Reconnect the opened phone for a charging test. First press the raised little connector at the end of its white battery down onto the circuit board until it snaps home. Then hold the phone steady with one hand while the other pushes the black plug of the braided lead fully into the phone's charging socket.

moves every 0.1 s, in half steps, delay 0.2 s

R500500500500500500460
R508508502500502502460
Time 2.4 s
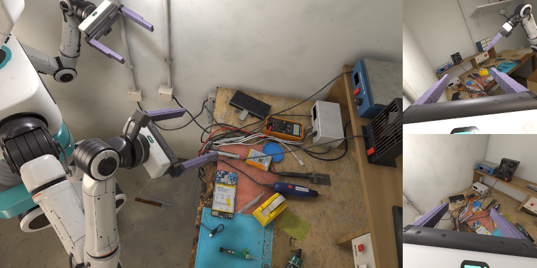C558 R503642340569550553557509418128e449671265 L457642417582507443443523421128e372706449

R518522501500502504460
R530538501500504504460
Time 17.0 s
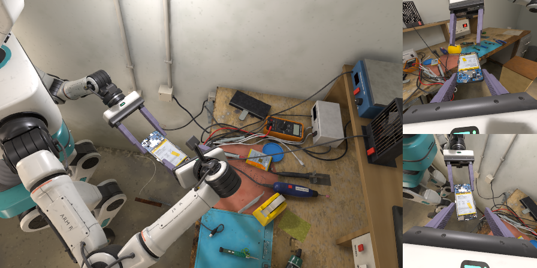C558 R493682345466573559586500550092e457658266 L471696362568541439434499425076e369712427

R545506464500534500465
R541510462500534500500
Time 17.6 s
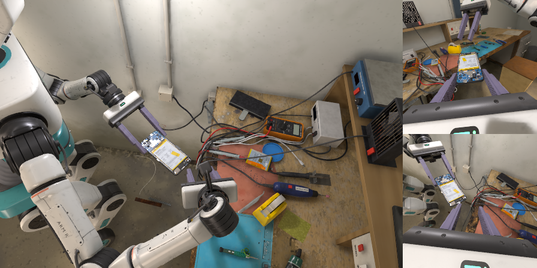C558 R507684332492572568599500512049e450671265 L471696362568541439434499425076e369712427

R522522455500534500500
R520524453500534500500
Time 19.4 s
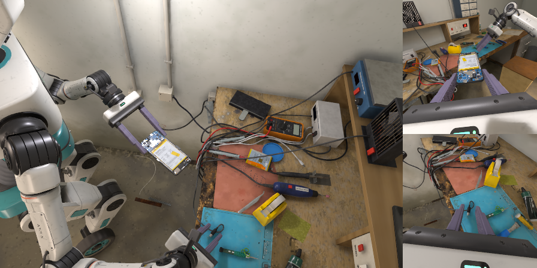C558 R518714297546572551574500433034e419697270 L471696362568541439434499425076e369712427

R504506506500500498490
R508514510502500498500
R508522512
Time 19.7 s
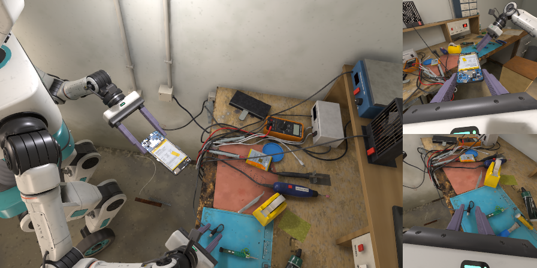C558 R518714297546572551574500433034e419697270 L471696362568541439434499425076e369712427

R506526510502502498500
R504520506
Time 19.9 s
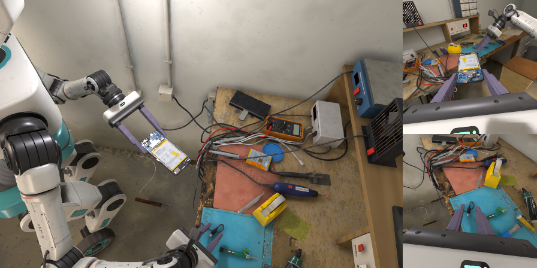C558 R519716298547572551574500433028e419698271 L471696362568541439434499425076e369712427

R502514502
hold
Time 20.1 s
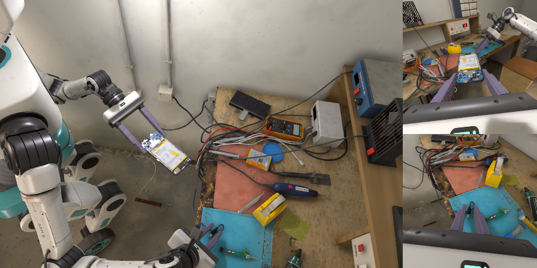C558 R520719300548571552574500432024e419699272 L471696362568541439434499425076e369712427

hold
R500504500500500502476
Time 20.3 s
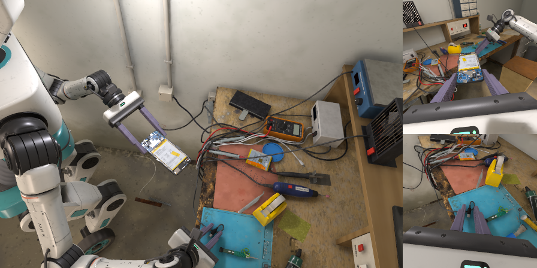C558 R520720300548571552573500432024e418700273 L471696362568541439434499425076e369712427

hold
hold
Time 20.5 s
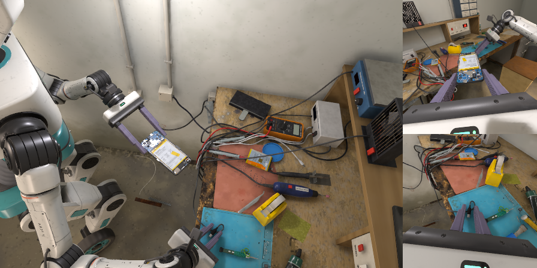C558 R520720300548571552573500432024e418700273 L471696362568541439434499425076e369712427

hold
hold
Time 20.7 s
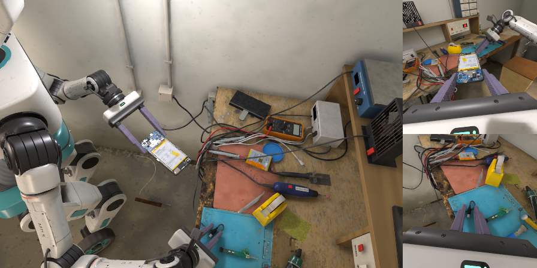C558 R520720300548571552573500432024e418699273 L471696362568541439434499425076e369712427

hold
hold
